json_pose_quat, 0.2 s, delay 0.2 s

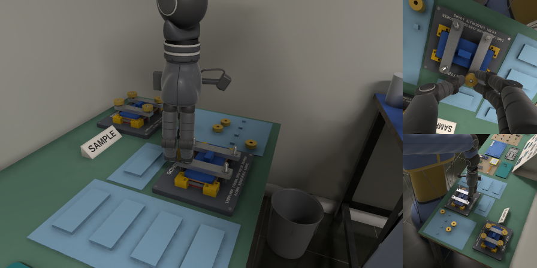R 511 152 871, -1 1 -100, -84 54 1, 17, tips 0 -21 176, 15 19 177, -15 19 178. Camera 114 341 1157, 75 -44 -50, -49 -87 4
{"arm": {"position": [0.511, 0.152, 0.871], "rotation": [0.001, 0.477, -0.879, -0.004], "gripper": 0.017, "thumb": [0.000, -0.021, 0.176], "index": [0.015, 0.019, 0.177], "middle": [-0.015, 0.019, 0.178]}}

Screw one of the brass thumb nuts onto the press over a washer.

{"arm": {"position": [0.508, 0.152, 0.871], "rotation": [0.004, 0.102, -0.995, -0.003], "gripper": 0.002, "thumb": [0.000, -0.010, 0.172], "index": [0.015, 0.011, 0.175], "middle": [-0.015, 0.011, 0.175]}}
